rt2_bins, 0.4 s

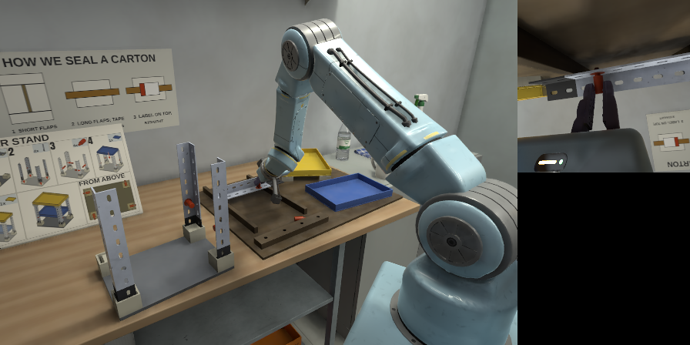R 626 -310 57, 67 -28 -69, 38 93 -1, 12. Base. Camera 90 480 480, 52 -77 -38, -83 -56 -1

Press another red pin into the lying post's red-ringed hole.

0 128 128 126 128 128 128 255 128 128 128
